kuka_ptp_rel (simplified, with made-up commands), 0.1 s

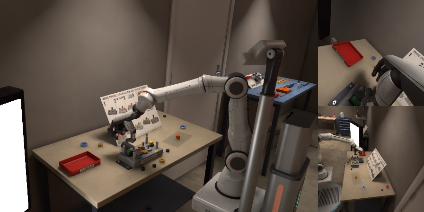R joints -23 3 108 -23 39 11, 602 227 101, -1 0 -100, 98 19 -1, 28, tips 23 32 154, 23 100 156, 9 62 105, -14 57 94, -30 55 85. Torso joints 355. Base. Camera -326 1218 794, 55 -77 -34, -80 -60 6

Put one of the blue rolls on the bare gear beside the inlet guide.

PTP_REL {A1 -0.30, A2 3.45, A3 -4.09, A4 -2.84, A5 1.24, A6 3.88}
GRIP(27.9)
